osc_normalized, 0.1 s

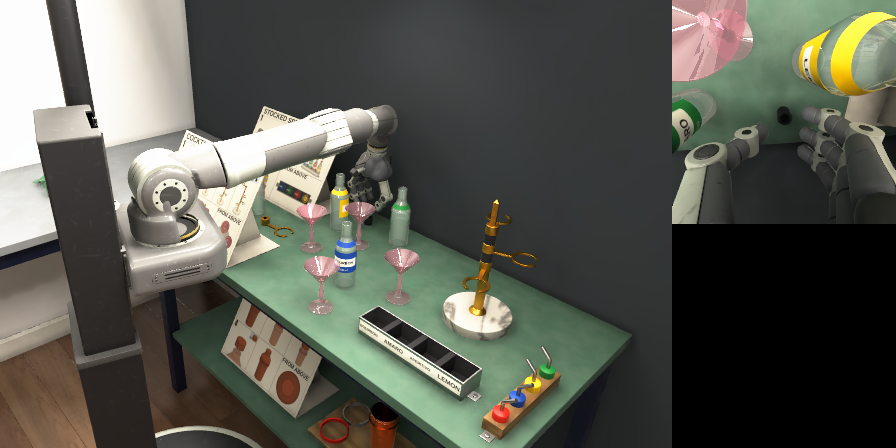R 745 329 85, 2 13 -99, -25 96 12, 42, tips 0 -33 176, 30 31 178, 0 32 178, -30 32 178. Base. Camera -112 -1099 879, 40 79 -47, 90 -44 3

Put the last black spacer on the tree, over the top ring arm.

[-0.001, 0.012, -0.069, 0.000, 0.000, 0.000, 0.45, 0.000, 0.000, 0.000, 0.000, 0.000, 0.000, 0.000, 0.000, 0.000, 0.000, 0.000, 0.000, 0.000, 0.000, 0.000]
